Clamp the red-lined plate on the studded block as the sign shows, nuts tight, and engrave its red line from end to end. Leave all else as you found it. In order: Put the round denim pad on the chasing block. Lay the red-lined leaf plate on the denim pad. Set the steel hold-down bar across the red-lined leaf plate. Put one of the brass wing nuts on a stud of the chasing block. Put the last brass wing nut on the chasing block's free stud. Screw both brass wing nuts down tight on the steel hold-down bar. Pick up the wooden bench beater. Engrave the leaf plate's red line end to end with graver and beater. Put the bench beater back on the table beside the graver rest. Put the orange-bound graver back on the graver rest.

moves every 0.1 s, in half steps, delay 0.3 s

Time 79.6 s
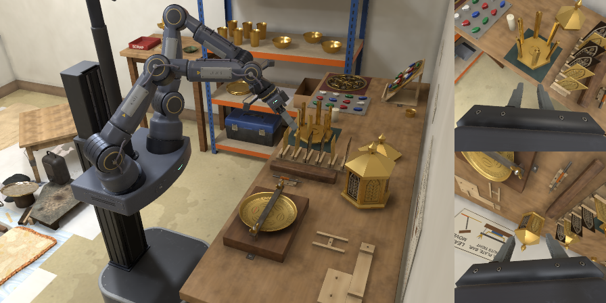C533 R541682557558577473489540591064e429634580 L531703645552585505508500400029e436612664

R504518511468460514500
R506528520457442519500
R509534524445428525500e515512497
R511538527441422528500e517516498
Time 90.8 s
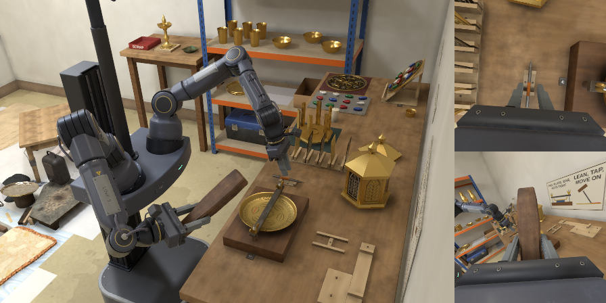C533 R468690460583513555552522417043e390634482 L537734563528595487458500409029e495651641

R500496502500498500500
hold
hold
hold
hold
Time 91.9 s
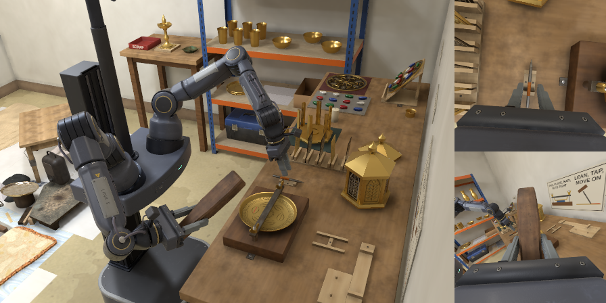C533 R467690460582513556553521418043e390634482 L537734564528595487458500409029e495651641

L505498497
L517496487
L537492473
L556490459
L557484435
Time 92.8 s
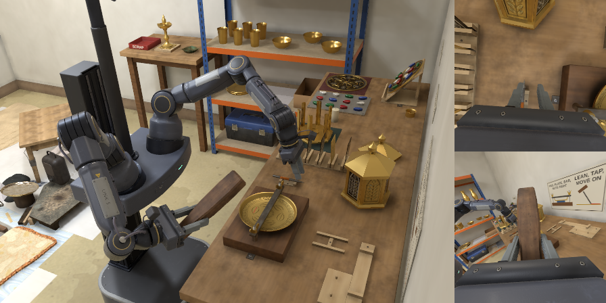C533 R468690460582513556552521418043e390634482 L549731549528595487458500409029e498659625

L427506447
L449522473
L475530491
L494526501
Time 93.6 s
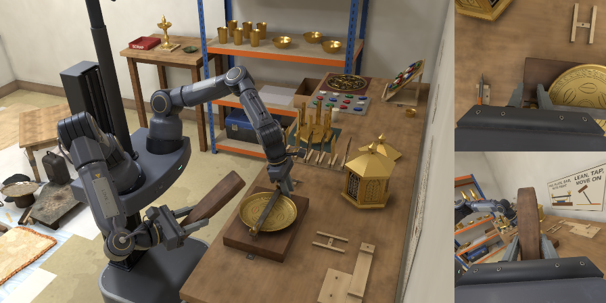C533 R468690460582512556553521418043e390634482 L535734531528595488459500409029e495660611

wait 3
L509488514
L520478529
L531464554
L529456574500502500500
L486470583e499464582
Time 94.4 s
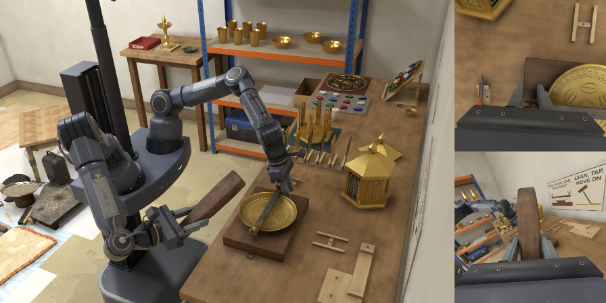C533 R468690460582512556553521418043e390634482 L537733533528595488459500409029e496659614

L433496572500502500500e491460578
L409520534
L411536495500502500500
L431536479
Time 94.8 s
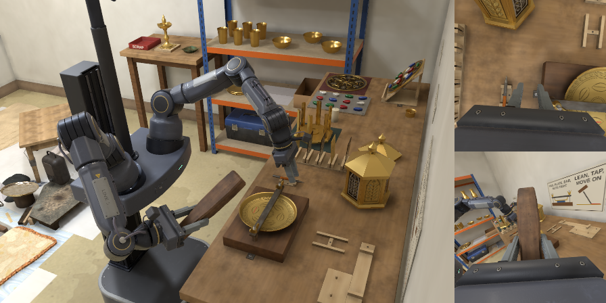C533 R468690460582512556553521418043e390634482 L537727547528595487458500409029e495652629

L454526484
L477512493
hold
L498498502
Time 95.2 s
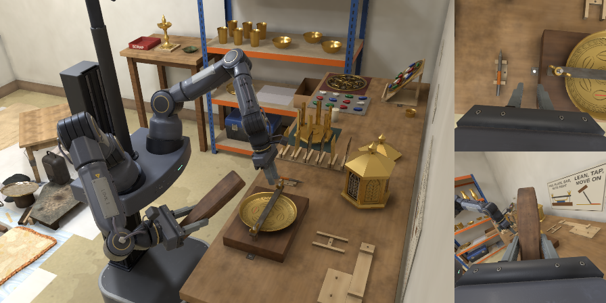C533 R468690460582512556553521418043e390634482 L521733547528595487457500410029e494650627

hold
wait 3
L511494515
L526488530
L550478554
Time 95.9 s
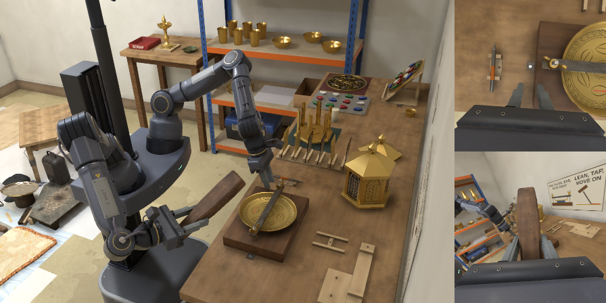C533 R468690460582512556553521418043e390634482 L519734546528595487457500410029e494650626

L563472569e501498560
L568482574e503506562
L561498566
L538516543
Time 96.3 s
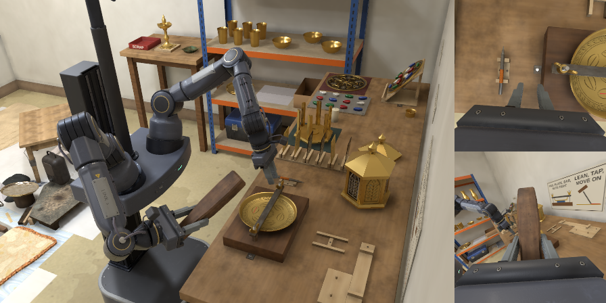C533 R468690460582512556553521418043e390634482 L527731553528595487457500410029e494648635

L513528517
L499524504
L498508500
hold
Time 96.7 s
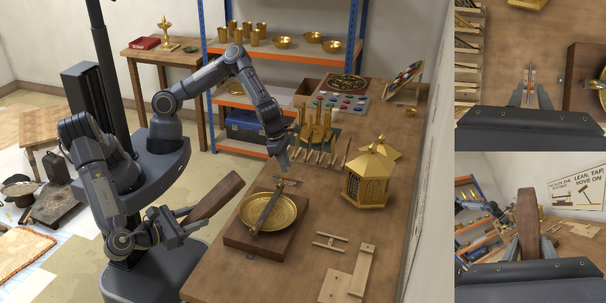C533 R468690460582512556553521418043e390634482 L537732565528595487457500410029e494651642

hold
hold
hold
hold
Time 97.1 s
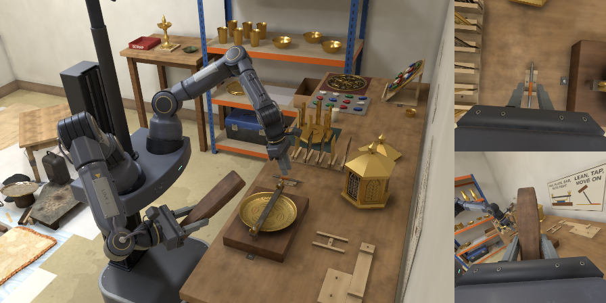C533 R468690460582512556553521418043e390634482 L537734564528595487457500410029e495651641

L502512500
L505526497
L507534495
L509534496
L507528497
L504522499
L504510501
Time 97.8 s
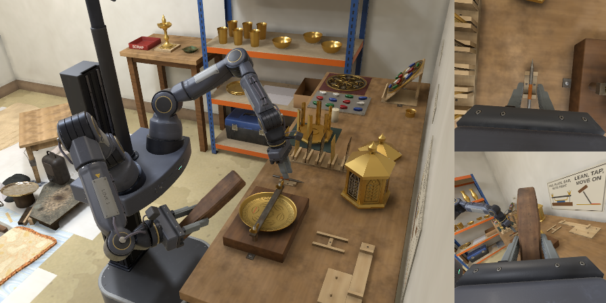C533 R468690460582512556553521418043e390634482 L538739563528595487457500410029e497655639

hold
L500500502
L498500502500498500471
hold
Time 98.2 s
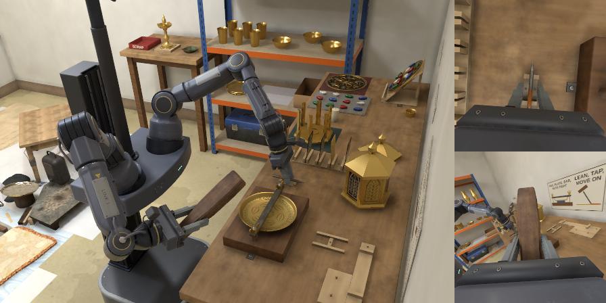C533 R468690460582512556553521418043e390634482 L539743563528595487457500410029e497657638

hold
hold
hold
hold
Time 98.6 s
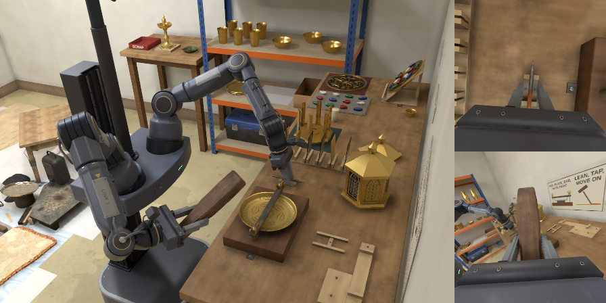C533 R468690460582512556553521418043e390634482 L539744563528595487458500409029e498657638

hold
hold
hold
hold
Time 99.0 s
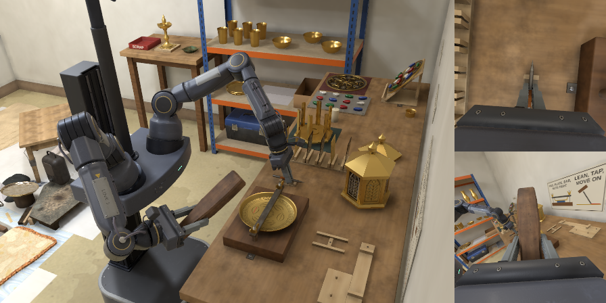C533 R468690460582512556553521418043e390634482 L539744563528595487458500409007e497657638

L500480502500500500504
L496462499498500500500
L481446494491490504500e491480514
L460442487482476508500
L437450480472460514500
L420464471463450519500
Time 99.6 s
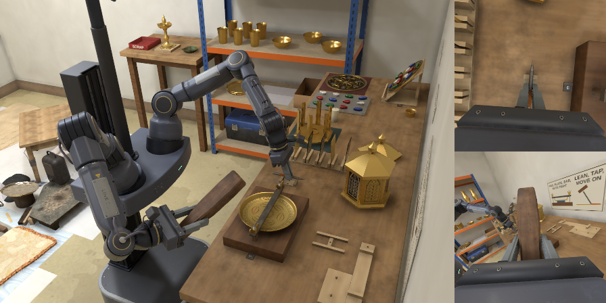C533 R468690460582512556553521418043e390634482 L538737562527595486460498408007e496654639

L415472459460444524500
L415472449457442528500
L420468436456440533500
L427466429457442536500e493488486
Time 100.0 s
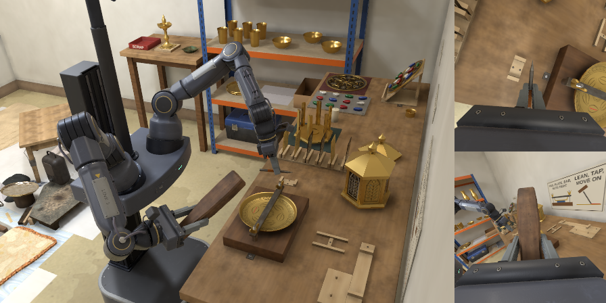C533 R467690460582512556553521418043e390634482 L523729556523593471495472404007e491646644

L434466418459442540500
L444466416460446543500
L452464410459446546500
L462466410461448547500
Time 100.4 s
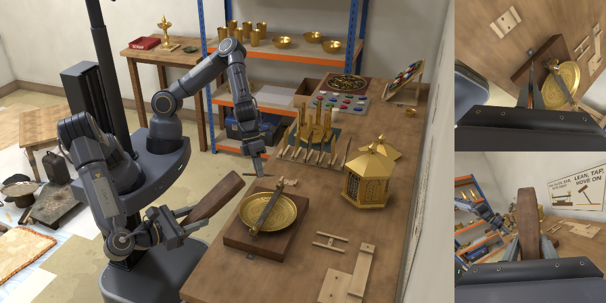C533 R468690460582512556553521418043e390634482 L508722540517586452542449425007e489642641

L476466405462448551500
L488468403464452552500
L497472411469458549500
L500480422472466543500
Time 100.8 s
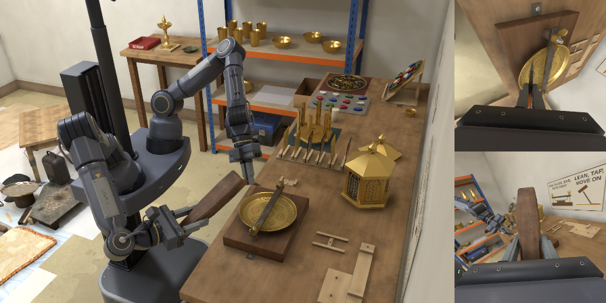C533 R468690460582512556553521418043e390634482 L500716520511574434581455463007e488641631

L502498443479474532500
L504520462485482523500
L501532484492492510500
L501532496
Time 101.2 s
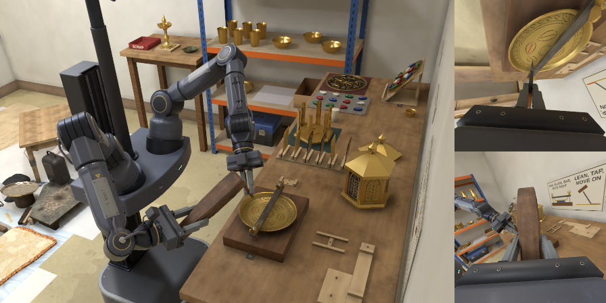C533 R468690460582512556553521418043e390634482 L500712503508563423598479493007e489644621

L497518503500500500500
hold
hold
L500498502
